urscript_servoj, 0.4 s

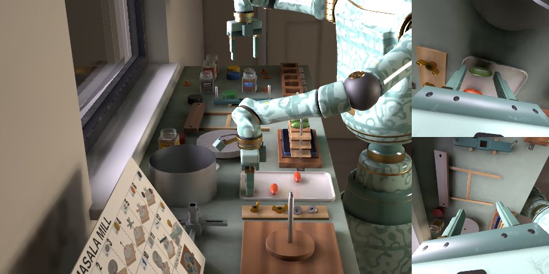R joints 97 68 -77 122 140 -124 9, 399 -303 250, 0 1 -100, -100 1 0, 71. L joints 83 28 -95 66 108 -87 46, 579 204 28, 0 -1 -100, -33 -95 1, 62. Torso joints 320. Base. Camera 1072 1487 774, -26 -88 -40, -95 29 -4
servoj([1.6851, 1.1837, -1.3380, 2.1359, 2.4424, -2.1712, 0.1568]) # right
rq_move(91) # right
servoj([1.4411, 0.4805, -1.6551, 1.1434, 1.8913, -1.5224, 0.8025]) # left
rq_move(112) # left
set_torso([0.320])
set_base([0.000, 0.000, 0.0000])

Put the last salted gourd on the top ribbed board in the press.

servoj([1.4337, 0.4787, -1.6551, 1.1412, 1.8815, -1.5130, 0.8004]) # left
set_base([0.000, 0.000, 0.0001])
